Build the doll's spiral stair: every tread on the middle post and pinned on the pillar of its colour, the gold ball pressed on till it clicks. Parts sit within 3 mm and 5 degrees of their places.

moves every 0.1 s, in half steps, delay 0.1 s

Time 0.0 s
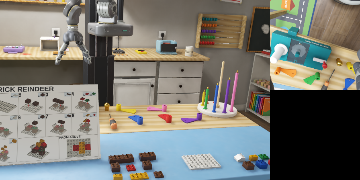C517 R415578658500600500589500546152t500408676i530590678m500590678r470590678e425429716

hold
Ri500503499r500503499
Ri500513494r500513494
Ri500520490r500520490
Ri500528483r500528483
Ri500522485r500522485
Ri500512491r500512491
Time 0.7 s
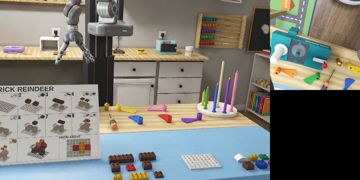C517 R415578658500600500589500546152t500407676i530619662m500590678r470619662e425429716

Ri500506495r500506495
Ri500503497r500503497
hold
Ri500502498r500502498 B504500503
Ri500504496r500504496 B515500511
Ri500504496r500504496 B529501522
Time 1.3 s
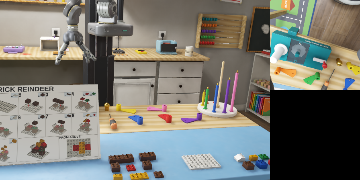C517 R415578658500600500589500546152t500407676i530622660m500590678r470622660e425429715

B542501533
R506502496i500504496r500504496 B552502539
R503500499i500503497r500503497 B557502543
B558502544
B556502543
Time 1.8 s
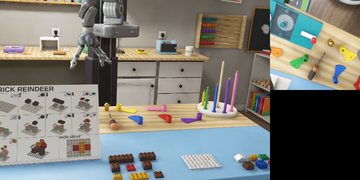C517 R447578632500600500581500558152t500407676i530621660m500590678r470621660e452429687

B551502539
Ri500503497r500503497 B541501531
B528501521
B513501511
R494498504i500503497r500503497
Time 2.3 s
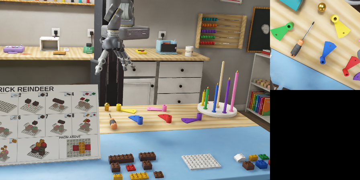C517 R477578613500600500574500567152t500407676i530620661m500590678r470620661e472429672

hold
Ri500503497r500503497
Ri500503497r500503497
Ri500503497r500503497
Ri500506494r500506494
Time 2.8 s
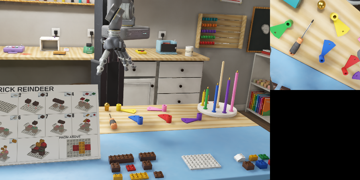C517 R476578614500600500574500567152t500407676i530618663m500590678r470618663e471429672

R500500500
hold
hold
R502500501t500502500m500499500 B500500500
R504500500t500510500m500490500
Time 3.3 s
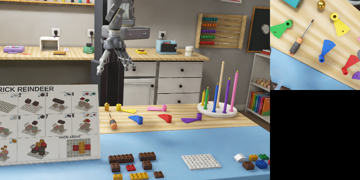C517 R476578614500600500574500567152t500408676i530619662m500590678r470619662e471429672

R511504500t500512500m500488500
R515506500t500511499m500489499
R520510500498502499500t500509499m500490499
R523514497t500507500m500489500
R528516497499504497500t500506500m500488500
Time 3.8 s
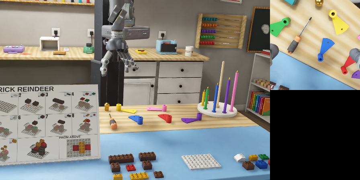C517 R481580614500600499575500567125t500424676i530619662m500572678r470619662e474430670

R532518496498504495500t500506500m500488500
R537522496498506495500t500507500m500488500
R540526498495508496500t500508500m500488500
R544528495493510495500t500508499m500488500
R544530495494510493500t500509500m500488500
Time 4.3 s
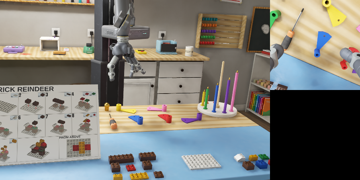C517 R491587612504600496579499561097t500433676i530619662m500553678r470619662e477433666

R542530494493512491500t500509500m500488500
R542530494491512490500t500510500m500488500
R544530495491514490500t500510500m500495500
R544528495491516492500t500510500m500495500
R544530495491516492500t500509500m500496500
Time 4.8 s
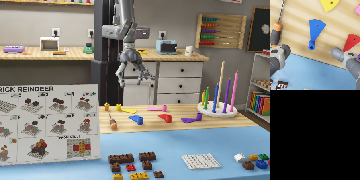C517 R503595611512599488586496551071t500446676i530619662m500540678r470619662e480439660

R544530495489516491500t500511500
R544530495488518488500t500512500
R544530495487518490500t500503499m500493499
R545530498487518490500t500514497i500503497m500476493r500503497
R545530496486520492500t500503499i500506495m500497499r500506495
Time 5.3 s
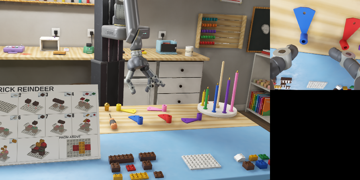C517 R514603609517596476592493537053t500457676i530619662m500533678r470619662e485443656

R545530496486520492500t500503501m500508502
R545528496486518492500t500499501
R545528498486518492500
R546528498487516494500e540536483
R546528498487516494500m500501500e544536484
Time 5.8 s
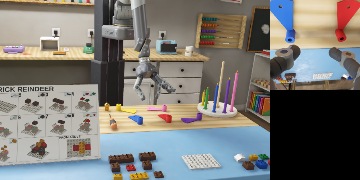C517 R528612607518590460598489519052t500461676i530624657m500536678r470624657e498453650

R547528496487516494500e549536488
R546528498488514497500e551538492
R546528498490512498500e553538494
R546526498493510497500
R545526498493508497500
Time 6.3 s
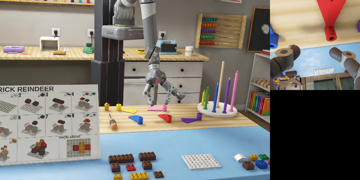C517 R541619606515585450599487508052t500461676i530624657m500537678r470624657e512464648

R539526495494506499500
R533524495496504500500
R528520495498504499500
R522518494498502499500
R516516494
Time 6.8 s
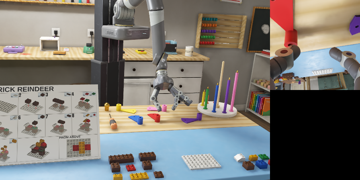C517 R550625604514583446599486504052t500461676i530624657m500537678r470624657e521471648

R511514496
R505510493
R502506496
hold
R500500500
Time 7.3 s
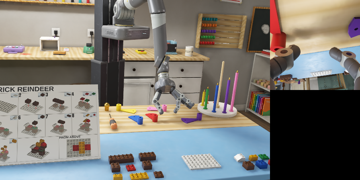C517 R551628604514583446599486504052t500461676i530624657m500537678r470624657e523474648

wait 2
R494492504500502500500
R485486509499502502500
R466482509500504504500e488476503
R445482507499504506500e478478499
R434496502499504506500e475490493
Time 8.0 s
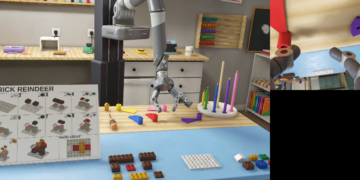C517 R546625605511583446599488502052t500461676i530624657m500537678r470624657e520470648

R437510499499504506500e479506489
R456516496500504504500
R477516497501502503500
R490512498
R498504499499500502500
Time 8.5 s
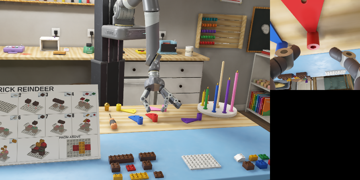C517 R534628605506584446600492499052t500461676i530624657m500537678r470624657e516472646

hold
hold
R501510492t500504500m500495500
R503520484t500505500m500494500
R503526482
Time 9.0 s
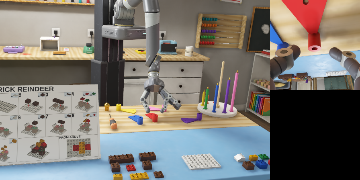C517 R534629603505583445600493499049t500463676i530624657m500535678r470624657e517474645

R503526484t500505500m500494500
R500518489t500505500m500494500
R501510494m500494500
R502504496t500505500m500494500
Rt500504500m500494500
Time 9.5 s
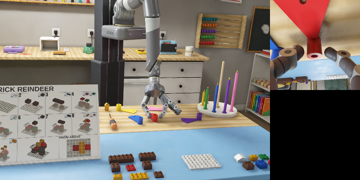C517 R534634600505584445600493499033t500469676i530624657m500526678r470624657e518479644

Rt500504500m500494500
Rt500504500m500494499
Rt500504500m500494499
Rt500503499m500494498
Rt500510497i500497503m500484494r500497503
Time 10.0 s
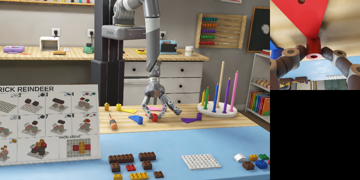C517 R534634600505584445600493499023t500473676i530624657m500520678r470624657e518479644

Rt500516494i500493506m500474488r500493506
Rt500518493i500491508m500472487r500491508
Rt500519493i500492506r500492506
Ri500504497m500473488r500504497
Ri500504497r500504497
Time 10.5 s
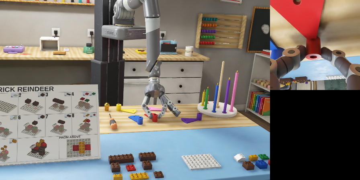C517 R534634600505584445600493499020t500474675i530613666m500518677r470613666e518479644

Ri500504497r500504497
Ri500504497r500504497
Ri500504497r500504497
hold
Ri500504497r500504497
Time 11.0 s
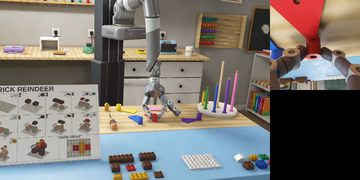C517 R534634600505584445600493499020t500474675i530620661m500518677r470620661e518479644

hold
hold
hold
R503490503500504500500
R507478509500506500500
R522464525500510500500e527464523
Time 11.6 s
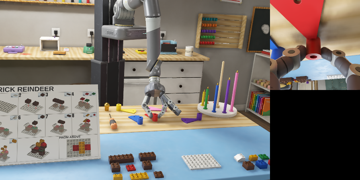C517 R535632601504584445600493497020t500474675i530621661m500518677r470621661e520477645

R539454541502512501500e547454538
R558444553501514503500e566448555
R570438565501516503500
R575434567501514503500
R576430561499512502500e564438584
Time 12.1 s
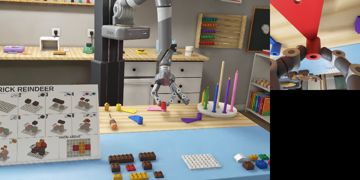C517 R548619614498584446599494486020t500474675i530621661m500518677r470621661e532465656

R575424552500512500500e545438583
R574422545502512501500e533438580
R577418540502512501500e519444571
R578416536501510503500e503450558
R579414530501508503500e494456543
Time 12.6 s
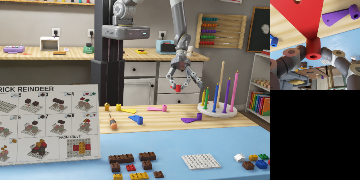C517 R569597627492584446597494475020t500474675i530621661m500518677r470621661e543448678

R580414526502508501500e490464533
R583416525500508500500
R584420523500508500500
R587422525500506500500
R589428526501506503500
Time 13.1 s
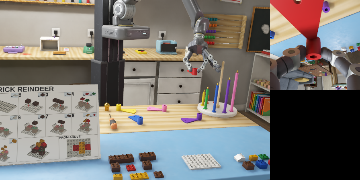C517 R594572635487584448594494468020t500474675i530621661m500518677r470621661e541438689

R593434527501506503500
R598442531500504500500
R599450534500504500500
R598458536
R592472535
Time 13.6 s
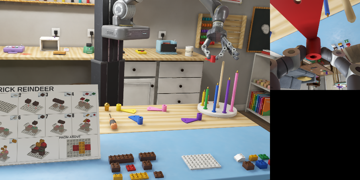C517 R618558643484585449593496464020t500474675i530621661m500518677r470621661e548442692

R575486533
R551498524
R528504512499500497500
R511504505
hold
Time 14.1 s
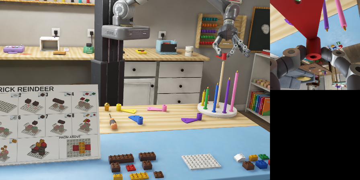C517 R633556650484585449593495463020t500474675i530621661m500518677r470621661e557451696

hold
R498502499
R499504497502500501500
R499508497
R500510500
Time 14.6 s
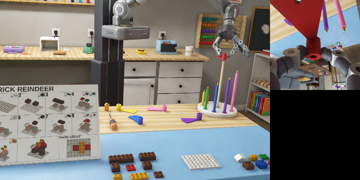C517 R633557649484585450593495463020t500474675i530621661m500518677r470621661e557451695

R499512502
R500510500
R498510499
R500510500
R500506500
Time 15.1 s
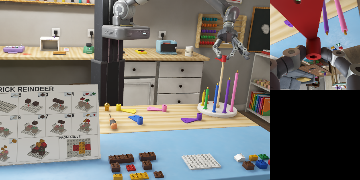C517 R633560649484585450593495463020t500474675i530621661m500518677r470621661e558453695

hold
hold
R498508499
R500522500
R500544500e514520502
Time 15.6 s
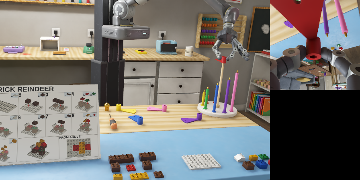C517 R633562649484585450593495463020t500474675i530621661m500518677r470621661e559454694

R500564500503502499500e520530500
R500574500
R500578500500500500500
R500580500
R499582502
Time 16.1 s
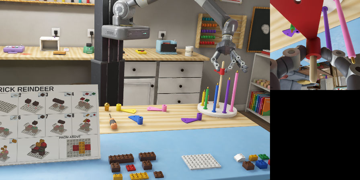C517 R633583649483585450593496462020t500474675i530621661m500518677r470621661e565465694

R498580499
R498580499
R500582500
R500582500
R500580500e515556505
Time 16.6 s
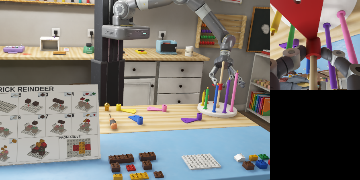C517 R633605649483585450592496462020t500474675i530621661m500518677r470621661e570481692

R500578500e516556509
R499566502
R500552500
R500536500
R500526500
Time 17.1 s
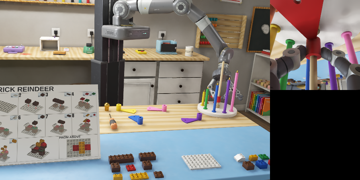C517 R633622649483585450593496462020t500474675i530621661m500518677r470621661e573495694

R500522500
R500518500
hold
hold
hold
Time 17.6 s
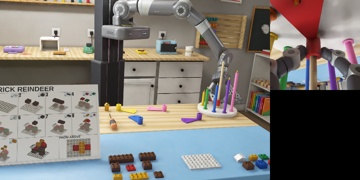C517 R633626649484585450593496463020t500474675i530621661m500518677r470621661e574498694

hold
Rt500514495i500503497m500479491r500503497
Rt500505499i500501499m500493498r500501499
R499498502t500499500i500501500m500501500r500501500
R501496503t500498500i500501499m500502500r500501499
R501490507t500497500i500501499m500503500r500501499
R501480513t500496500m500503500
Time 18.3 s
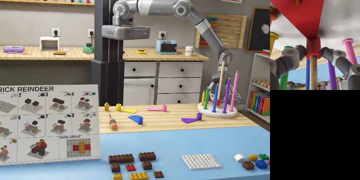C517 R633625650484585450593496463026t500472676i530621660m500521678r470621661e574497694

R501460529t500488500i500502498m500515500r500502498
R495442546t500490500i500503498m500514500r500503498
R481432564t500493500i500503497r500503497
R464430574500502500500m500505500e489406535
R443436576500504500500i500501499r500501499e486406538
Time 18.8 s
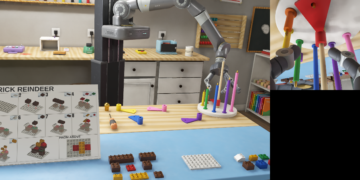C517 R629610664485585450593494463050t500462676i530621660m500535678r470621660e572478700

R425448572501508503500i500505496r500505496e479414532
R409462563501510503500i500505496r500505496
R400474550501512503500i500503497r500503497
R391486536500516504500
R385496520500518504500
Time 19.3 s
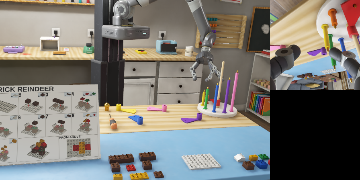C517 R604600680480585452589495454051t500461676i530623659m500536678r470623659e566457707

R383504504501518503500i500503497r500503497
R382508490501520503500e480472496
R383512478501522503500e484482491
R387516469501522503500
R392518458501522503500
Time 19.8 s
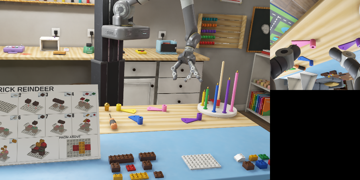C517 R572602677471585456579496439051t500461676i530622659m500536678r470622659e561450705

R392518451501522503500
R396518448499522502500
R400518444499522502500
R400518439502522501500e485510454
R401518436502522501500e482512451
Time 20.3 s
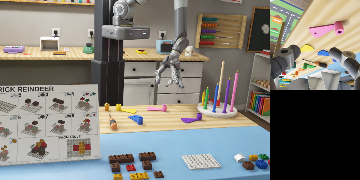C517 R544608662461585464565497424051t500461676i530622659m500536678r470622659e556451693

R405518433499522502500
R405518433499522502500
R408516430500520500500
R406516429500520500500
R407514427500520500500
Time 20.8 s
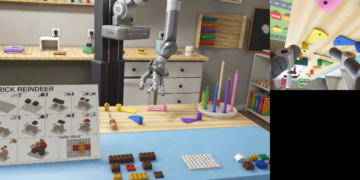C517 R517613643454585473548498412051t500461676i530622659m500536678r470622659e548456676

R409514428500520500500e452520435
R409514428500520500500e446522438
R410512426500520500500e436522435
R408512425500520500500
R407512427500518500500
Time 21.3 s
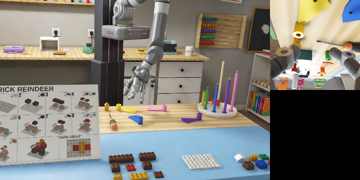C517 R492616623449585483530499404051t500461676i530622659m500536678r470622659e531462657

R407512427499518502500
R407510427499518502500
R406510429500518500500e416526457
R406510431500516500500
R403508432498516499500
